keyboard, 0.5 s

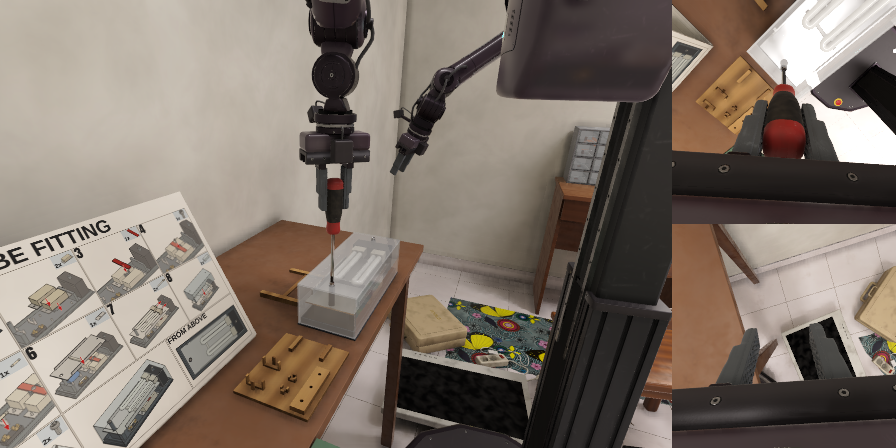R 202 251 1179, -34 91 25, 58 0 81, 46. L -1 198 640, 0 100 0, 94 0 33, 29. Base. Camera 454, 1 35 94, 100 -2 0

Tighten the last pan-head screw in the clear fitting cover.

L> d1 s1 e56 x9
